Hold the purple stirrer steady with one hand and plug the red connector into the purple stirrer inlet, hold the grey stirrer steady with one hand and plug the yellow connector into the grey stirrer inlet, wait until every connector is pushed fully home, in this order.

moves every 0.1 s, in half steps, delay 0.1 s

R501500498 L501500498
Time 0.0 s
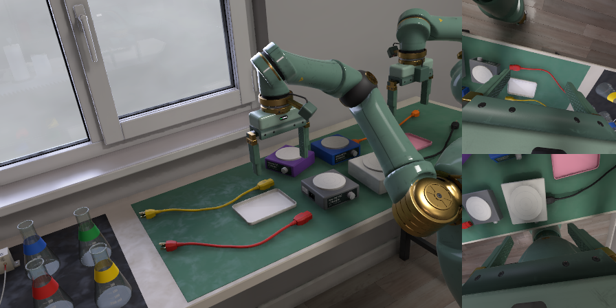C526 R604616524500600500589500547110e671580544 L510610454499600500411499454110e561586494

R500506500 L500506500
R499522504e497518508 L499520504e490526511
R498538506498500499500e495536515 L498536506498500499500e484546518
R499548504e494546519 L498548506e480552521
R500546500e494544519 L500548500e482548517
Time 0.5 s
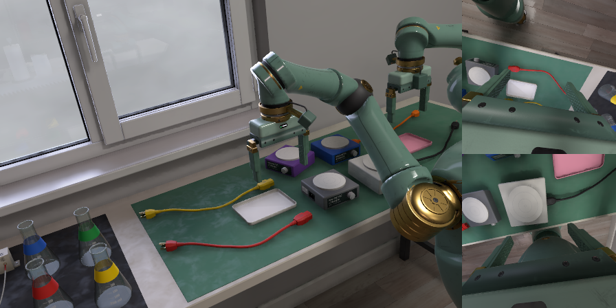C526 R603623525500600499589500546110e670584546 L509616455500600499411499454110e559592496

R504538495e492540516 L503538492e485540514
R504524493502500501500e495532509 L504524493502500501500e489528507
R504508493 L504510493
hold
hold
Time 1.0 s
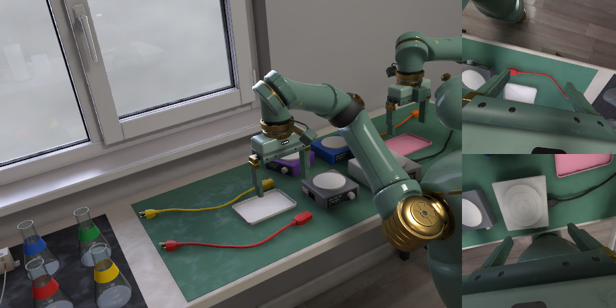C526 R604630524500600500589500546110e669593549 L509623455500600499411499454110e556601499

hold
hold
R500500500 L500500500
L502498494500498500500
L503498484498494499500
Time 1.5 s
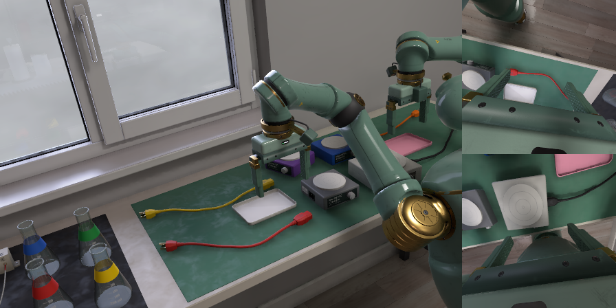C526 R604630524500600500589500546110e669593549 L510623454500600499411499454110e556601499

L508500471495490496500e478508497
L513502456494484494500e466510493
L517502442491476491500e458510488
L527498431489470488500e444516484
L538496424486466485500e434522478
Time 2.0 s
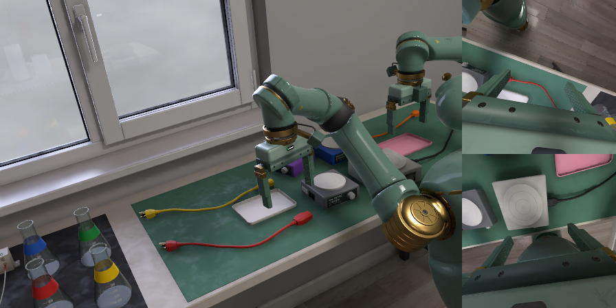C526 R604630524500600500589500546110e669593549 L514623441507599493422502438110e546604497

L549494423484460484500e429528474
L561490425481454481500e427530467
L573482432480448478500e420540461
L584476444478442478500e417546451
L590472463478438478500e420546442
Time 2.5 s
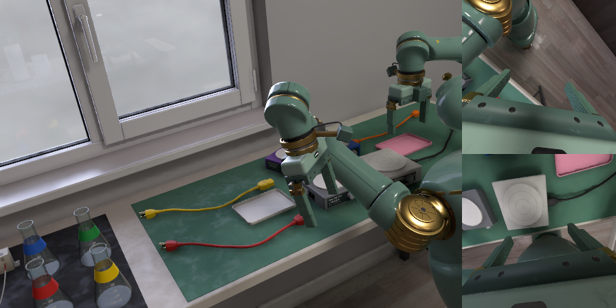C526 R604630524500600500589500546110e669593549 L529621423527595485452500412110e530610489

L594466485476436477500e422552432
L590464507473432478500e423558420
L583466534473426480500e431558410
L575468565467412485500e441556405
L567474596457394490500e456544405
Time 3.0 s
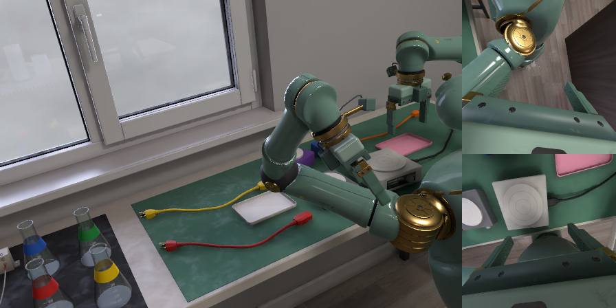C526 R604630524500600500589500547110e669593549 L552612425552585490515480403110e509624470

L548490621449378496500e469532410
L527510635442366502500e480520426
L504526639442362504500e489512439
L482542631444362504500e493508445
L461558616447364508500e494510448
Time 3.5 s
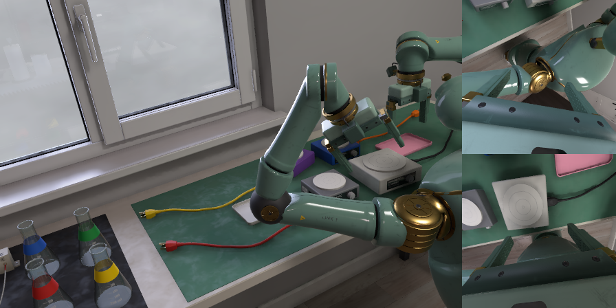C526 R604630524500600500589500546110e669593549 L561614460550586510586450496110e501631449

L444570599453370509500e496510448
L432578583459378509500e498512449
L427582562463386511500e497516451
L424582544466394512500e501512460
L425580528470404513500e501516465
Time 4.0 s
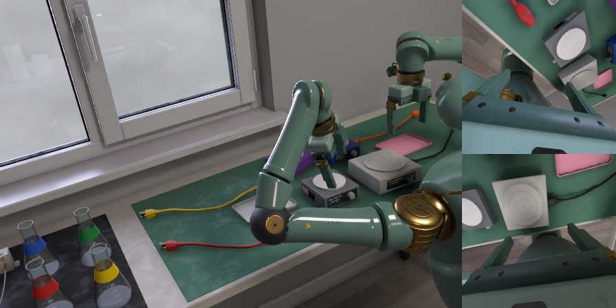C526 R604630524500600500589500546110e669593549 L544635483526595515531477592110e500635436

L430574513474414515500e501512466
L438568503478424516500e501510465
L446560497483436513500e504510470
L456550492487446513500
L465542491490458511500
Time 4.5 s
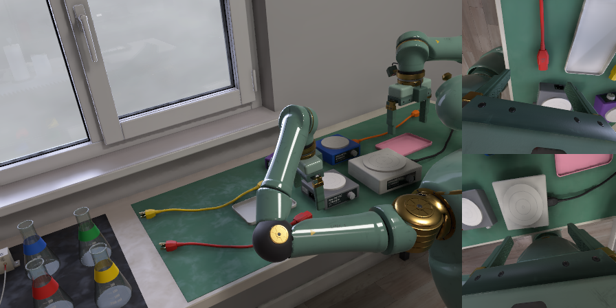C526 R604630524500600500589500547110e669593549 L526654485506600505462498592110e501639427

L473532491491470509500
L484520492494480506500
L493508496497490503500
hold
hold
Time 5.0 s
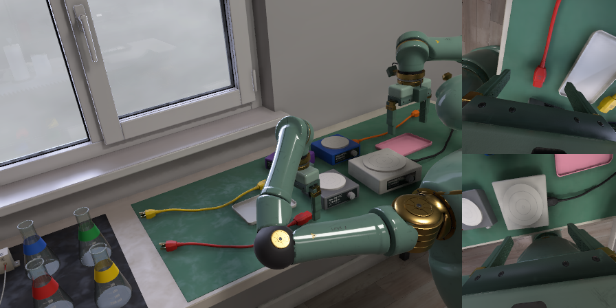C526 R604630524500600500589500546110e669593549 L521660484500600499443501582110e501641423

hold
hold
L503498499
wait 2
R468506515506496506500 L501498498502500501460
R435514531515490513500 L501498498502500501460
R415520541518486515500 L501500498500500500460
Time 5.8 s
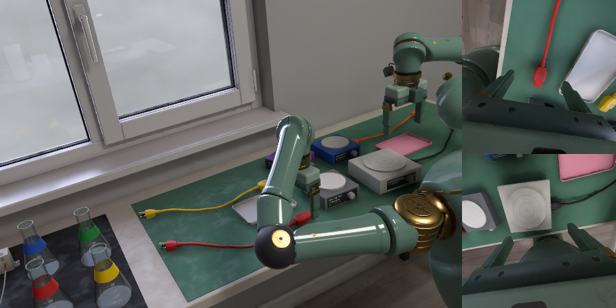C526 R599631526496600503587502549110e667593549 L521660484500600500443500582080e501641423

R407522545520486517500 L501498498498500499474
R402522547521486520500
R399520549523484520500
R399520549523484520500
R400520547521484520500
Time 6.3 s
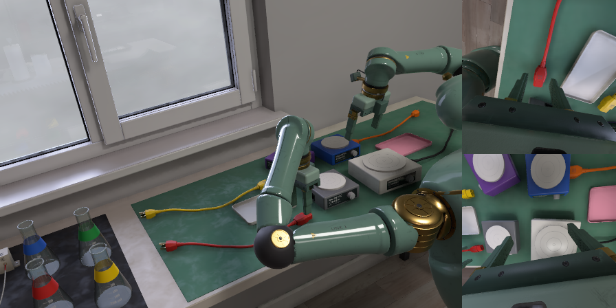C526 R570638540478595522578504562110e651598546 L521660483500600499443500582044e501640423

R402520547521484520500 L502500501
R400520547522484522500
R399518549522484522500
R400518547523484520500
R403518546523486520500
